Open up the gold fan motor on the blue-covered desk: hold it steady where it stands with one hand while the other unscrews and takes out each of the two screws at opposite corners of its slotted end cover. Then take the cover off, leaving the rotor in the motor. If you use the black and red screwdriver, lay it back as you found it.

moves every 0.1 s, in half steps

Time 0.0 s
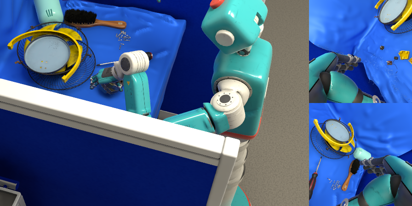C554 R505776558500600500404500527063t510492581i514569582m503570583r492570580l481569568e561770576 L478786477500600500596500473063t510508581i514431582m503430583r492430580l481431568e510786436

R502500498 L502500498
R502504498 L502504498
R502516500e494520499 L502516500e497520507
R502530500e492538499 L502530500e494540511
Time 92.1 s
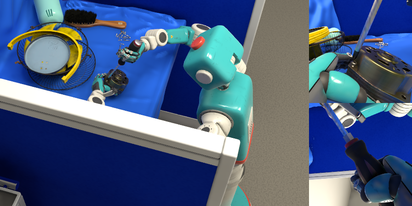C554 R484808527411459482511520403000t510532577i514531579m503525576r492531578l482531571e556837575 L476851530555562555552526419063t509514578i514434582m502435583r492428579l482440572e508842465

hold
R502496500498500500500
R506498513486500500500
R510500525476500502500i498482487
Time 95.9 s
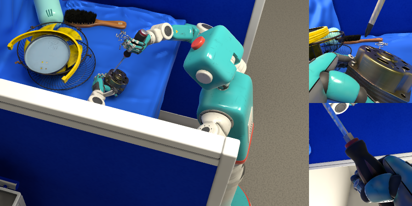C554 R488802533411456486511509401000t510532577i514532580m503525576r492531578l482532571e560838576 L476851530555562555552526419063t508518575i514430582m503429582r492423576l482437570e508843465

Lt502508493i499478482r500491494
Lt501505495i499488490m500490493r500492494
Lt500503496i500498498
Lt499500499m500498498
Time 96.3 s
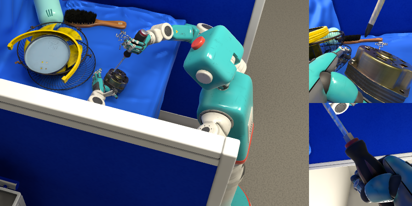C554 R488802533411456486511509401000t510532577i514532580m503525576r492531578l482532571e560838576 L476851530555562555552526419063t510525570i514410568m503413572r492413569l480419556e508843465

Li500502502l500498497
Lt501500499
Lt501500500
L506498497500496500500
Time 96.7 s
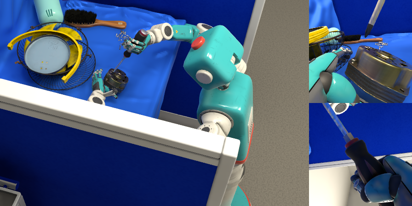C554 R488802533411456486511509401000t510532577i514532580m503525576r492531578l482532571e560838576 L476851530555562555552526419063t510525570i514412570m503412571r492412568l480418556e508843465

L510496496497488496500
L514494498495482495500
L514494498493480495500
L514492498495480495500
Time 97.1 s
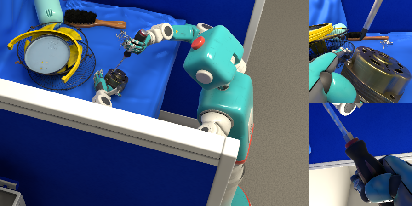C554 R488802533411456486511509401000t510532577i514532580m503525576r492531578l482532571e560838576 L478850530550563560563521425063t510525570i514412570m503412571r492412568l480418556e509846461

L514492498495480495500
L512494498495484497500
Ri498482487
hold
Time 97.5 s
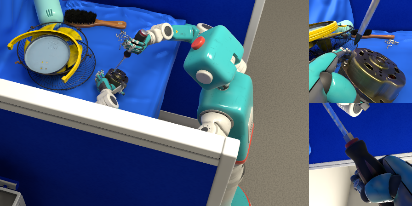C554 R488802533411456486511509401000t510532577i514531579m503525576r492531578l482532571e560838576 L479850530546563562570518431063t510525570i514412570m503412571r492412568l480418556e510848458

hold
Lt500496504i500505504m500505504r500505504l501504505
hold
Li500505504r500505504l501504505
Lt500502498i500505504m500505504r500504504l501504504
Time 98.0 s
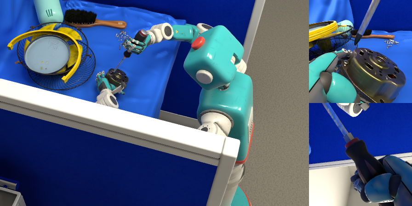C554 R488802532411456486511509401000t510532577i514531579m503525576r492531578l482532571e560838576 L479850530546563562570518431063t510522573i514418574m503417575r492417572l481422561e510848458

Li500505504r500505503l501504504
Lt500502498i500506504m500505504r500505503l500505504
Li500508504m500505503r500506503
Lt500500499i500508504m500506503r500504503l500508505
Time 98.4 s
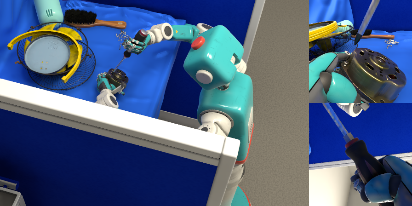C554 R488802533411456486511508401000t510532577i514531579m503525576r492531578l482532571e560838576 L479850530546563562570518431063t510524571i514425579m503423579r492423576l481428565e510848458

Li500504502m500506503r500504503l500505504
Li501500500m500505503r500504503
Lt500498502i501503501m500501500r500506503
Lt500494505i500506502m500502500
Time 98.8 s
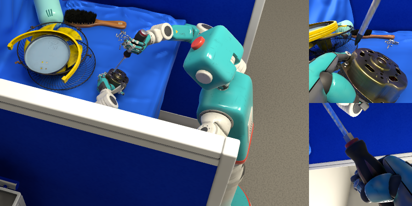C554 R488802532411456486511509401000t510532577i514531579m503525576r492531578l482532571e560838576 L479850530546563562570518431063t510524571i514426580m503425581r492428580l482434569e510848458

Lt500489507i500509503m500504500l500499499
Rt506523485i498483489l498498500 Lt500488507i500510503m500505500r500504501
Lt500491505m500506502l500499500
Lt499491504i500513504m500510503r500506501l500501500
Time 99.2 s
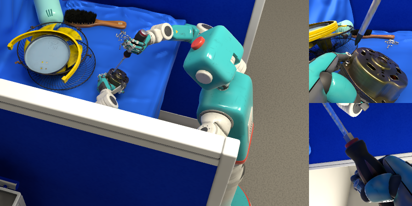C554 R488802532411456486511509401000t510532578i514532580m503525576r492531578l481532571e560838576 L479850530546563562570518431063t512516577i513428581m502426581r492429580l482434569e510848458

Lt497492503i501514504
Lt496492503m501509502
Lr499505501
Lt496493502m502508501r499506502
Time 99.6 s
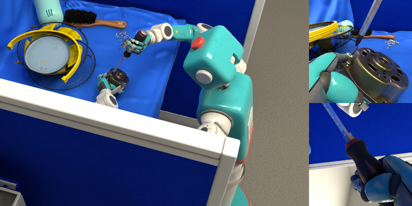C554 R488802532411456486511509401000t510532578i514532580m503525576r492531578l481532571e560838576 L479849530546563562570518431063t510517577i514429581m502428582r492430580l482435569e510848458

Ri498482488l500497499
hold
hold
R497496494504500499500 L502502500502506500500t496494502
R490496491510500498500 L498502500502512500500
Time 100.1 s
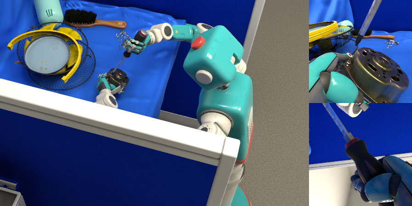C554 R488802532411456486511509401000t510532578i514532580m503525576r492531578l481532571e559837576 L478850530547563562569518430063t510517577i514429581m503428582r492430580l482435569e510848459

R488496490512498498500 L494502501502516500500
R488496490511498496500 L494500501504516499500
R488496488511498496500 L494500499504514499500
R486496488512498498500 L491500497504514499500
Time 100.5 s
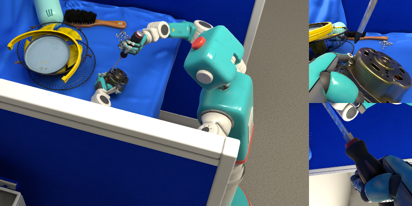C554 R485801530411459481513518402000t510532578i514532580m503525576r492531578l481532571e556834576 L477850530554561558561519423063t511518577i515431582m503430582r492432581l482435569e508845463

R488500492508498499500 L491500497504514499500
R493504493504498499500 L493500497504514499500t496493502i498510502m500504500r500503500
R495506495502500500500
R497506496 L502498498502502502500
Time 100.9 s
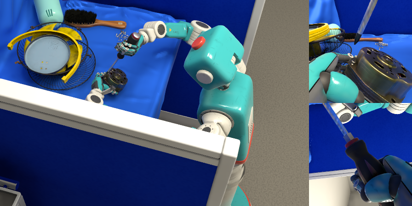C554 R483802529411461478514521403000t510532578i514532580m503525576r492531578l481532571e554834575 L475850530560560554554520418063t512517577i515432583m504431582r492433581l482435569e507840467

R499504496
Lt494493502m500503501r501503501
L504498497500500500500
hold
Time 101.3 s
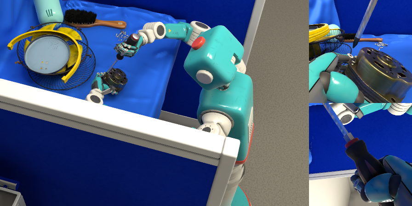C554 R482803529411461479514522403000t510532578i514532580m503525576r492531578l481532571e554834575 L475850530559560554553521418063t512517577i514432583m503431583r492434581l482435569e507840467

hold
Lt498495502i499507502r501502500l500501501
Lt498498501i500502501m500501500r500501500l500500501
L504500497t500501499i500499500m500499500r500499500l500499499
Lt499503498i500498499m500496499r500496499l500497498
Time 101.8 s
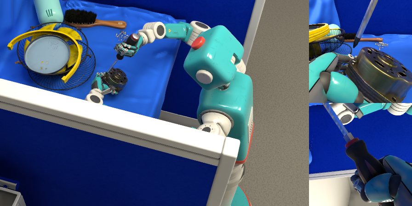C554 R482803529411461479514521403000t510532578i514532580m503525576r492531578l481532571e554834575 L475850530559560554553521418063t513518576i514431582m503431583r492433581l482435570e507840467

Rl501497499 Lt499504497i500496498m500494498r500494497l500495497
Lt498508491i500481487m500485490r500481488l498484488
Lt499506493i499480484
Lt499503496i499484488m499489491l498487488
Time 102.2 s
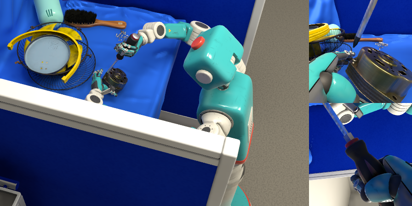C554 R482803529411461479514521403000t510532578i514532580m503525576r492531578l482531571e554834575 L475850530559560554553521418063t511524570i514414572m503417574r492415571l480421560e507840467

Lt499501499i500496495m499494496r499495496
Ll499497496
Lm500498499
hold
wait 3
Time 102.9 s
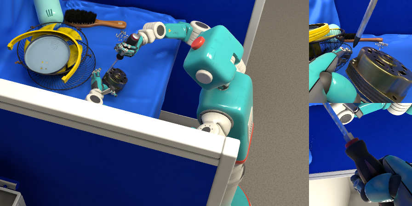C554 R482803529411461479514521403000t510532578i514532580m503525576r492531578l482531571e554834575 L475850530559560554553521418063t510525570i514412569m503412571r491412569l480418556e507840467

L510496498
L514496502498498500500l500499498
L516496501496498501500
Rt506523484l499498499 L518496501496498501500
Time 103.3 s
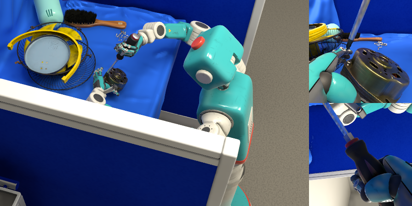C554 R482803529411461479514521403000t510532578i514532580m503525576r492531578l482531571e554834575 L477850531559561553554520418063t510525570i514412569m503412571r491412569l480418556e507842466

hold
hold
hold
Li500505505m500505504r500505504l501505505
hold
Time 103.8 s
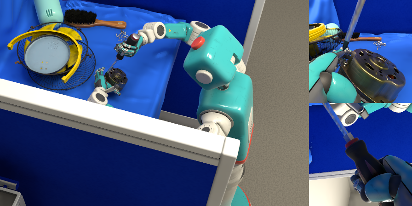C554 R482803529411461479514521403000t510532578i514532580m503525576r492531578l482531571e554834575 L478850531558561553554519418063t510525570i514414572m503414573r491415570l481421559e508842465

Li500505504m500505504r500505504l501504505
Li500508505m500505504r500505504l500505504
Li500508505m500505504r500505503l500504503
Lm500506504r500505503l500504503
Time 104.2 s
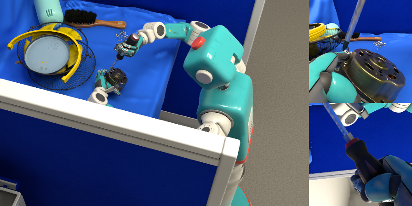C554 R482803529411461479514521403000t510532578i514532580m503525576r492531578l482531571e554834575 L478850531558561553554519418063t510525570i514423578m503420578r492421575l481427564e508842465

Li500506503m500506503r500505503l500505503
Li500503502m500506503r500504503l500504503
Li500501501m500506503r500504503l500504503
Li500501500m500504502r500505503
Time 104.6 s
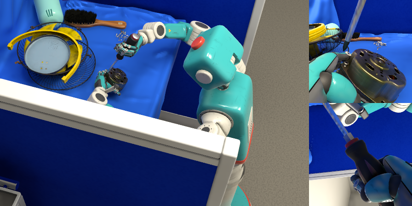C554 R482803529411461479514521403000t510532578i514532580m503525576r492531578l482531571e554834575 L478850531558561553555519418063t510525570i514423579m503425581r492426579l481431568e508842465

Lt500496503i500505502m500502500r500506502
Lt500493505i500508503m500503500
Lt500490506i500509503m500504500
L506500497t500491505r500501500
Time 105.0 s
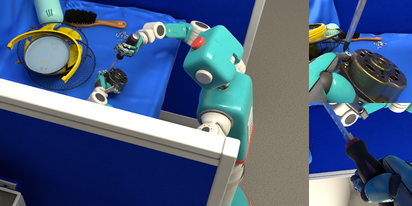C554 R482803529411461479514521403000t510532578i514532580m503525576r492531578l482531571e554834575 L478849531558561554555519418063t510520574i514427580m503426581r492429580l481433568e508842465

Lt500496502m500504501l500501500
Lt499499500i500508503m499505501r500502501
Li501510504m499506502
Lt499498501m499507502r500504501
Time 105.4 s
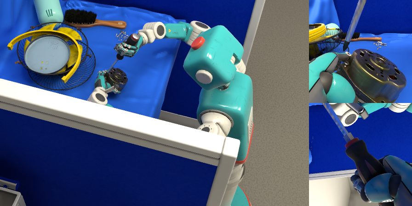C554 R482803529411461479514521403000t510532578i514532580m503525576r492531578l482531571e554834575 L478849531558561554555519418063t510517575i514426580m503426581r492429580l481434568e508842465

Lt499498501i501511504r500505501
Li500512503
Lr500503501
Lt497499500r501506502
Lm499507501
Lr500505501
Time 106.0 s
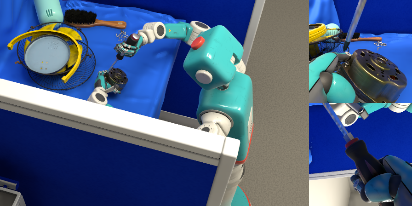C554 R482803529411461479514521403000t510532578i514532580m503525576r492531578l482531571e554834575 L478849531558561554555519419063t511518575i513428580m503427581r492430580l481434568e508842465

Ri498482487l498498500
hold
hold
R505500503498498500500 Lt499499500i501509503r500506502
R505502507496496499500
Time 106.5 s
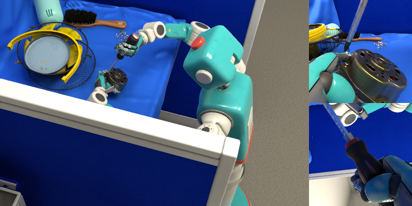C554 R482803530411460478515520403000t510532578i514531579m503525576r492531578l481532571e554835575 L478849531558561554555519419063t510518575i514428580m503427581r492430580l481434568e508842465

R504504510496496499500
R504504510494498499500i498483489l500497499 Li501510503m500508501
R506504509494496499500
R505502507 Li501511503
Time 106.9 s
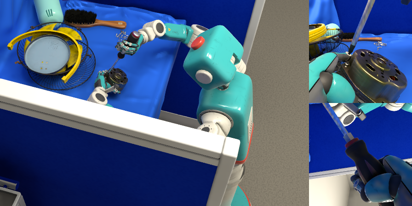C554 R483804532411460477518516403000t510532578i514532580m503525576r492531578l481532571e555838574 L478849531558561554555519419063t510518575i514427580m504427581r492430580l481434568e508842465

hold
Lm498507501
L504498497t500499500
L504498497500500500500
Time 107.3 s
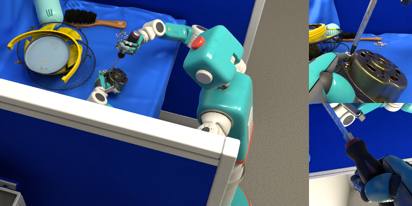C554 R483805533411460477518516403000t510532578i514532580m503525576r492531578l481532571e555838574 L478849531558561554555519419063t510518575i514428580m504428581r492430581l481434568e508842465

Lr500505501
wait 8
Lm497506501
hold
Lt500499501
hold
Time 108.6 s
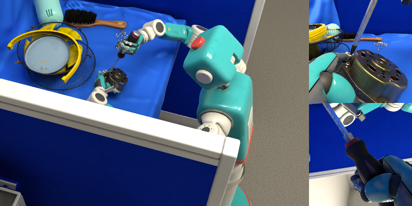C554 R483805533411460477518516403000t510532578i514532580m503525576r492531578l481532571e555838574 L477849531558561554555519419063t511519575i514429581m501428581r492431581l481434568e508842465

Li501509503m500506502
Lt498498501r500504501
hold
R502502498498502500500
R500504500496504499500 Li501510503m501506501
hold
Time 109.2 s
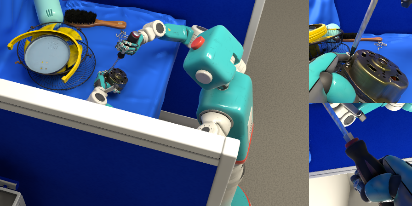C554 R483805533411460479517515403000t510532578i514532580m503525576r492531578l481532571e555839574 L477849531558561554555519419063t511519575i514428581m502428582r492431581l481434568e508842465

R502500500
hold
Ri498482488l501497499
L506498497
hold
hold
Li500510503
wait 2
Lt499497502i500512503m500507501
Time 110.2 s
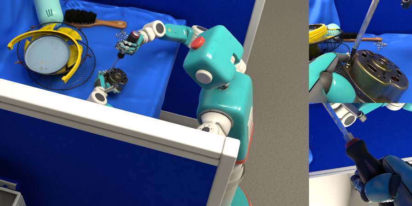C554 R483805533411460480516514402000t510532578i514532580m503525576r492531578l482531571e555839574 L477849531558561554555519419063t510519575i514428581m503428582r492431581l481434568e508842465

Lt499495502i500514503m500508501r500505501
Lt499494503
Lm500508501
Li501510502m500509501r500506501
hold
